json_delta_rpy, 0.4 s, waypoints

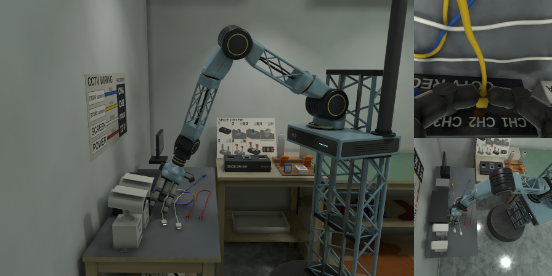R 772 -162 48, 44 -6 -89, 24 97 6, 8, tips 0 -16 157, 30 103 173, 0 15 159, -30 100 174. Camera 1002 1164 611, -31 -93 -21, -95 32 1

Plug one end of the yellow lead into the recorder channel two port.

{"arm": {"position": {"x": 3.5, "y": -0.1, "z": 1.1}, "rotation": {"roll": 0.7, "pitch": 0.7, "yaw": -2.4}, "grip": 0.00, "thumb": {"thumb_x": 0.0, "thumb_y": 12.9, "thumb_z": -8.2}, "index": {"index_x": 0.0, "index_y": -4.0, "index_z": 1.9}, "middle": {"middle_x": 0.0, "middle_y": -22.3, "middle_z": -13.7}, "ring": {"ring_x": 0.0, "ring_y": -5.4, "ring_z": 2.5}}}
